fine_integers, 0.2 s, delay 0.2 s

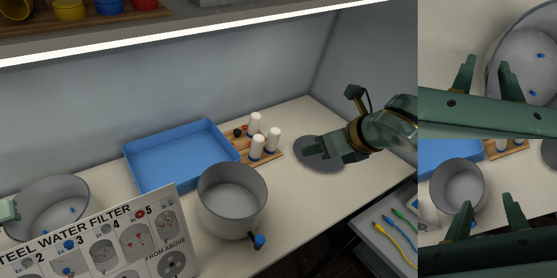R 459 -36 383, 51 25 -82, 44 -90 1, 44. L 354 761 131, 37 20 -91, 46 -89 -1, 34. Base. Camera 49 204 784, 72 2 -69, 6 -100 3
45870,-3624,38293,-28050,-6550,-8817,4382,35383,76095,13130,-28758,-7057,-6385,3393,0,0,0

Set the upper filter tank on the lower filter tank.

45866,-3645,38293,-28051,-6547,-8820,4382,35370,76114,12445,-28727,-7065,-6391,3393,-9,9,-3
